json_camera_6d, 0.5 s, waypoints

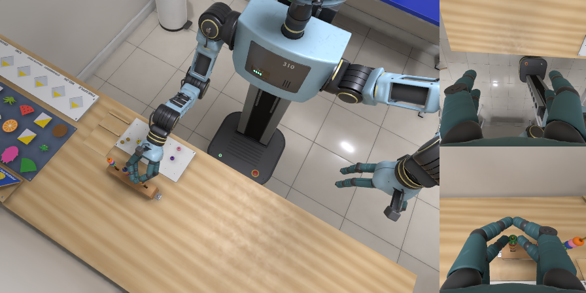R -266 101 909, -46 86 21, -86 -49 14, 0, tips 19 -7 130, 19 7 130, -19 15 131, -19 -14 132. L 350 103 654, -6 37 93, -88 -45 12, 112, tips 19 66 131, 19 -66 131, -19 -66 131, -19 66 131. Base. Camera 1078, 6 -37 -93
{"right": {"position": [-0.266, 0.101, 0.909], "rotation": [-0.223, 0.113, -0.968, -0.858, -0.494, 0.140], "gripper": 0.000, "thumb": [0.019, -0.007, 0.130], "index": [0.019, 0.007, 0.130], "middle": [-0.019, 0.015, 0.131], "ring": [-0.019, -0.014, 0.132]}, "left": {"position": [0.350, 0.103, 0.654], "rotation": [-0.464, 0.812, -0.354, -0.884, -0.452, 0.121], "gripper": 0.112, "thumb": [0.019, 0.066, 0.131], "index": [0.019, -0.066, 0.131], "middle": [-0.019, -0.066, 0.131], "ring": [-0.019, 0.066, 0.131]}, "base": [0.000, 0.000, 0.000]}

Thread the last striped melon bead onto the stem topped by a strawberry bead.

{"right": {"position": [-0.259, 0.089, 0.914], "rotation": [-0.224, 0.115, -0.968, -0.858, -0.494, 0.140], "gripper": 0.021, "thumb": [0.019, -0.019, 0.131], "index": [0.019, 0.019, 0.131], "middle": [-0.019, 0.019, 0.132], "ring": [-0.019, -0.018, 0.132]}, "left": {"position": [0.349, 0.103, 0.654], "rotation": [-0.464, 0.812, -0.354, -0.884, -0.452, 0.121], "gripper": 0.112, "thumb": [0.019, 0.066, 0.131], "index": [0.019, -0.066, 0.131], "middle": [-0.019, -0.066, 0.131], "ring": [-0.019, 0.066, 0.131]}, "base": [0.000, 0.000, 0.000]}
